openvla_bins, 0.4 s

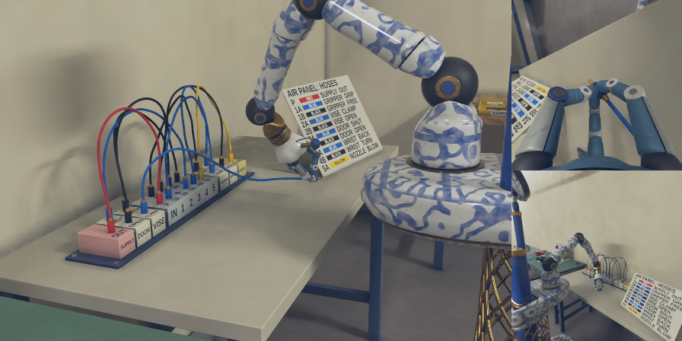R 153 14 1600, 57 65 51, -72 69 -7, 3, tips 0 -6 141, 11 1 144, -11 2 144. Base. Camera 530, -3 -96 -27

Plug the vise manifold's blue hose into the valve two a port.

93 103 110 139 128 186 14 128 128 128 128 128 128 128 128 128 128 128 128
